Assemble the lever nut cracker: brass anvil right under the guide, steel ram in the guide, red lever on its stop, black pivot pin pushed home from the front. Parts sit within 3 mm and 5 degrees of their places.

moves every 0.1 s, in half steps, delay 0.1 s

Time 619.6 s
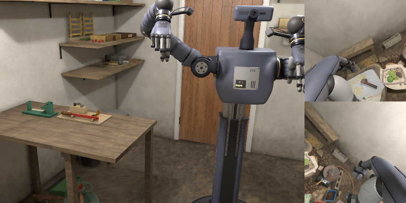C516 R516535540500600500491500400037t515521624i524572626m506572625r490540566l479539559e498513636 L629552506500600500509500600096t515512623i521394624m504394625r487393622l472396602e701534546

B434497548
L498498504 B432497550
B431497552
R499500502 B430496554
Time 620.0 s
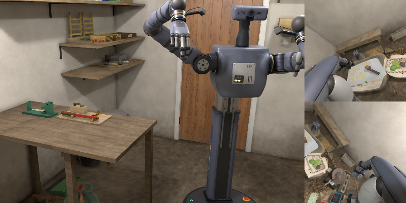C516 R534535554500600500506500400037t515521624i524572626m506572625r490540566l479539559e502513646 L651552538500600500494500600096t515512623i521394624m504394625r487393622l472396602e717534588

L500500500 B429496554
B428496553
B427496554
B426496555
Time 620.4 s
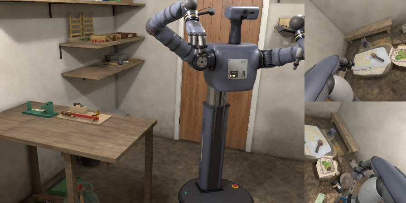C516 R553535572500600500524500403037t515521624i524572626m506572625r490540566l479539559e504513657 L670552576499600500477500597096t515512623i521394624m504394625r487393622l472396602e726534637

B425496555
B425496556
B426496556
B426496556
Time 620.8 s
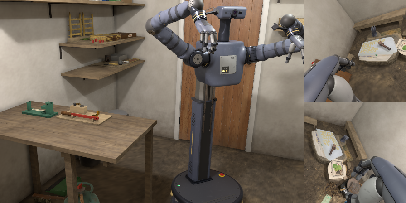C516 R567535594500600500540500408037t515521624i524572626m506572625r490540566l479539559e505513669 L681552619499600500460500592096t515512623i521394624m504394625r487393622l472396602e726534688

B426496555
B426496555
B426496555
B427496555
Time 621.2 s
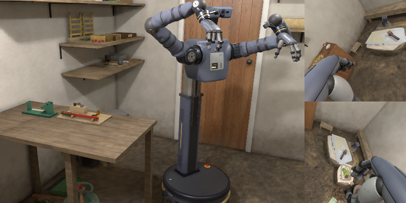C516 R577535618500600500556500417037t515521624i524572626m506572625r490540566l479539559e503513681 L686552663499600500445500583096t515512623i521394624m504394625r487393622l472396602e718534738

B428496554
B429496553
B430496552
B431496551
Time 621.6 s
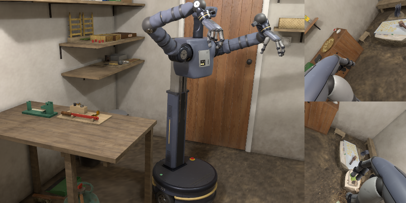C516 R583535643500600500569500428037t515521624i524572626m506572625r490540566l479539559e499513693 L683552706499600500431500573096t515512623i521394624m504394625r487393622l472396602e701534786

B432496550
B434496548
B436496546
B438497544
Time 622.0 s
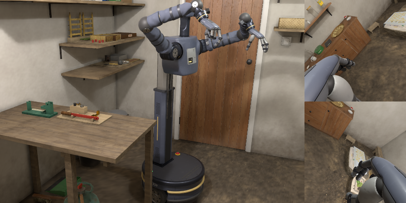C516 R585535667500600500580500440037t515521624i524572626m506572625r490540566l479539559e494513702 L673552745500600500420500561096t515512623i521394624m504394625r487393622l472396602e678534827

B440497542
B442497542
B444497540
B447498537
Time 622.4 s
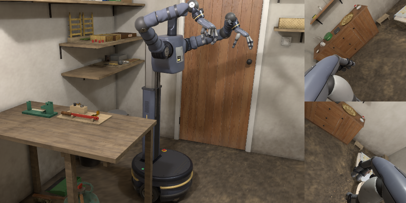C516 R584535688500600500588500452037t515521624i524572626m506572625r490540566l479539559e488513710 L660552777500600500413500548096t515512623i521394624m504394625r487393622l472396602e652534860

B449498534
B452498533
B455498531
R501500498 L501500498 B457499528
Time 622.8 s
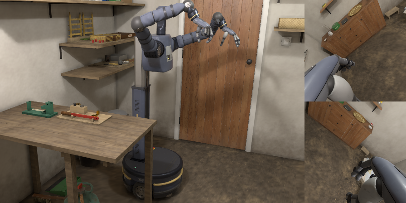C516 R580535705500600500593500462037t515521624i524572626m506572625r490540566l479539559e483513716 L644552803500600500407500538096t515512623i521394624m504394625r487393622l472396602e627534885

R501500498 B460499526
B463499525
L501500498 B466499523
B469499520
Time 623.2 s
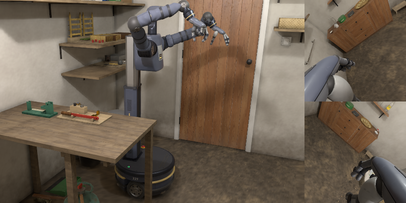C516 R575535718500600500596500471037t515521624i524572626m506572625r490540566l479539559e477513720 L631552821500600500404500529096t515512623i521394624m504394625r487393622l472396602e605534902

B472500518
R501502498 L502502496 B475500515
B479500514
R499500497 L501500498 B482500512
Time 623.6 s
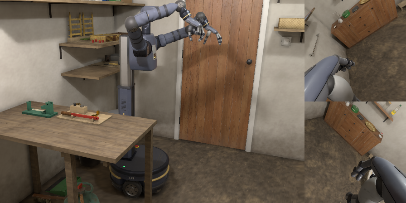C516 R571535726500600500597500477037t515521624i524572626m506572625r490540566l479539559e473514723 L620552833500600500403500523096t515512623i521394624m504394625r487393622l472396602e589534912

B485500510
B489500508
B493500507
B496500505
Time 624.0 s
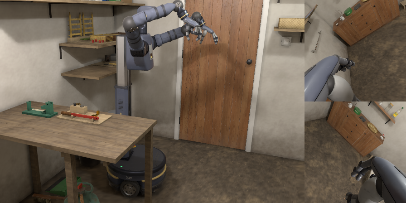C516 R568535730500600500598500479037t515521624i524572626m506572625r490540566l479539559e470514724 L615552838500600500402500521096t515512623i521394624m504394625r487393622l472396602e580534917

B498500502
B500500495
B500500486
B500500476
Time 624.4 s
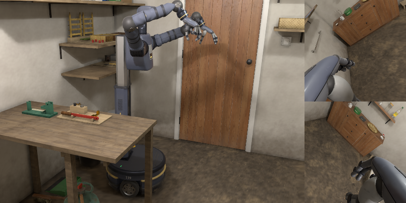C516 R567535729500600500598500479037t515521624i524572626m506572625r490540566l479539559e469514724 L614552837500600500402500522096t515512623i521394624m504394625r487393622l472396602e579534917

R496500498 B500500466
L497500496 B500500457
L497500496 B500500450
R498500499 B500500443
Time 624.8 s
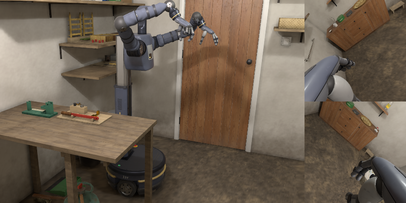C516 R552535719500600500595500468037t515521624i524572626m506572625r490540566l479539559e456514725 L612552820500600500405500533096t515512623i521394624m504394625r487393622l472396602e585534906

R498500499 B500500437
L498498499 B500500431
B500500427
B500500424
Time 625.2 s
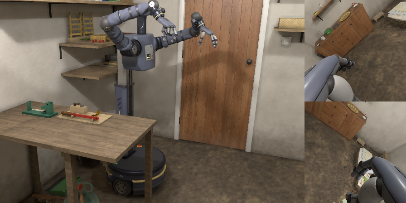C516 R524535706500600500586500449037t515521624i524572626m506572625r490540566l479539559e432514731 L603552793500600500414500551096t515512623i521394624m504394625r487393622l472396602e594534884

R497500501 L498500499 B500500422
B499500421
B499500421
R499498502 B500500421
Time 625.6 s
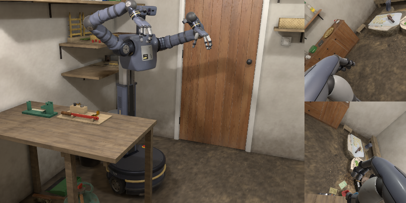C516 R488535698500600500572500430037t515521624i524572626m506572625r490540566l479539559e405514744 L585552763500600500429500570096t515512623i521394624m504394625r487393622l472396602e598534854

B500500423
B500500427
B500500432
B499500437
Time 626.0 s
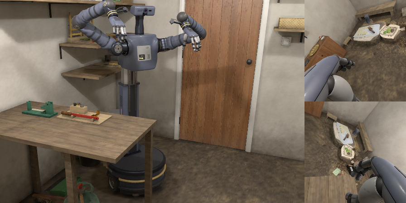C516 R452535698500600500553500415037t515521624i524572626m506572625r490540566l479539559e382514763 L562552740500600500447500585096t515512623i521394624m504394625r487393622l472396602e596534824

B499500443
B500500450
L504500502 B500500458
B500500467
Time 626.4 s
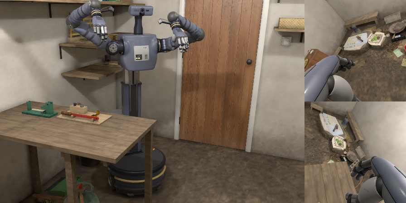C516 R427535705500600500538500408037t515521624i524572626m506572625r490540566l479539559e368514781 L542552727500600500462500592096t515512623i521394624m504394625r487393622l472396602e589534803

R504500500 B500500476
R504498500 B500500485
R504498500 L504500502 B500500493
hold
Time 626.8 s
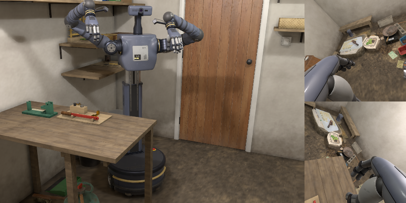C516 R418535708500600500532500405037t515521624i524572626m506572625r490540566l479539559e363514790 L534552722500600500468500595096t515512623i521394624m504394625r487393622l472396602e585534794

L504500502
hold
hold
hold
hold
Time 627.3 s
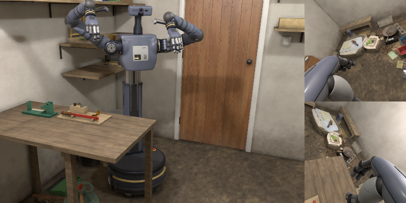C516 R418535708500600500532500405037t515521624i524572626m506572625r490540566l479539559e363514790 L535552723500600500468500595096t515512623i521394624m504394625r487393622l472396602e585534794

R498506499500498500500
R496516498501496503500
R493530496501492503500
R489542495501488503500e480536486
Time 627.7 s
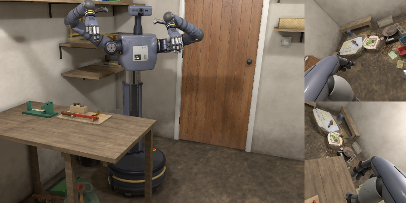C516 R418536708499600500534500406037t515521624i524572626m506572625r490540566l479539559e363515790 L535552723500600500468500595096t515512623i521394624m504394625r487393622l472396602e585534794

R487554494502484505500e476550481
R485566495502480505500e476556481
R485576495502478505500e474564485
R486584497501476507500e474572485
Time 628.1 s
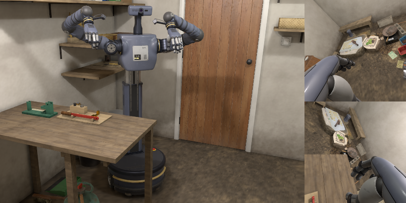C516 R415548706496600501545503411037t515521624i524572626m506572625r490540566l479539559e358525786 L535552723500600500468500595096t515512623i521394624m504394625r487393622l472396602e586534794

R487592503499474506500e472584488
R488596505497472505500e475594492
R488602510496470504500e479602498
R491604513495470506500e479610505
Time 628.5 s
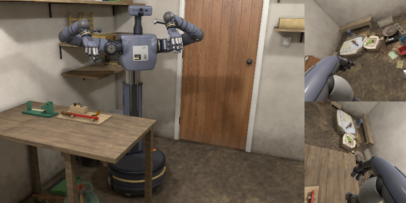C516 R412568706491600499561505421037t515521624i524572626m506572625r490540566l479539559e352543783 L535552723500600500468500595096t515512623i521394624m504394625r487393622l472396602e586534794

R495602518493472505500e486608515
R495602522491472504500e491612527
R500596527489472504500e500614531
R503592530487476503500e507612539
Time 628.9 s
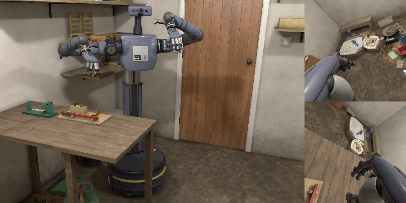C516 R410592709488599491577503437037t515521624i524572626m506572625r490540566l479539559e349568786 L535552723500600500468500595096t515512623i521394624m504394625r487393622l472396602e585534794

R503588535487478504500
R503580538487480504500
R503570538485484504500e526592560
R503564538484486505500e531588563
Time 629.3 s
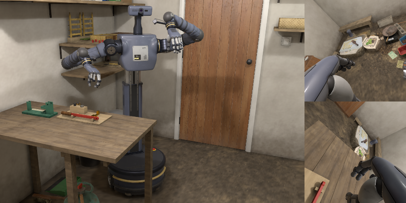C516 R410611716489597479587499451037t515521624i524572626m506572625r490540566l479539559e351591797 L535552723500600500468500595096t515512623i521394624m504394625r487393622l472396602e585534794

R503556538486488506500e534574562
R502548537487492507500e535562560
R501540534487494507500e536552558
R500534531490496506500e535544556
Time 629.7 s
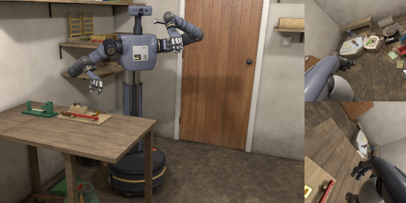C516 R411624724487593466591498459037t515521624i524572626m506572625r490540566l479539559e359608811 L535552723500600500468500595096t515512623i521394624m504394625r487393622l472396602e585534794

R500528527490496506500e532536547
R499522524493498505500e529528541
R499516520496498504500e523522534
R499512515496498504500e519514525
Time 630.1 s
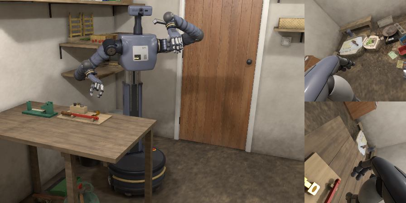C516 R410630730484590459592499462037t515521624i524572626m506572625r490540566l479539559e366617823 L535552723500600500468500595096t515512623i521394624m504394625r487393622l472396602e586534794

R499508511e513510518
R499504506499500502500
R499502502
hold
